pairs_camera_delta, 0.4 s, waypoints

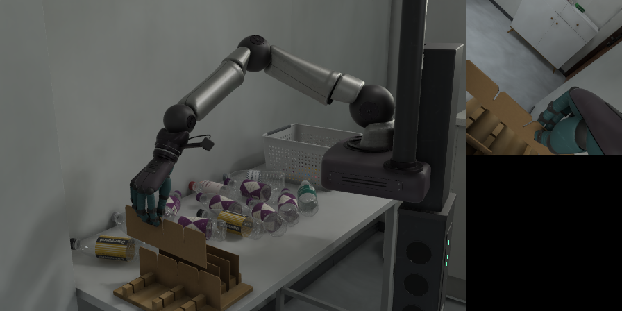R -175 144 1253, 0 96 27, -55 23 -81, 0, tips 15 41 125, 22 55 126, 4 54 125, -13 51 122, -28 50 109. Base. Camera 1453, -2 -96 -29

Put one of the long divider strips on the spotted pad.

position x=+2 y=-42 z=-3 rotation rx=+0.1 ry=+1.5 rz=+0.3 thumb thumb_x=-1 thumb_y=+5 thumb_z=-2 index index_x=-1 index_y=-4 index_z=-1 middle middle_x=+0 middle_y=-1 middle_z=-1 ring ring_x=+0 ring_y=-1 ring_z=-1 little little_x=+0 little_y=+0 little_z=+0
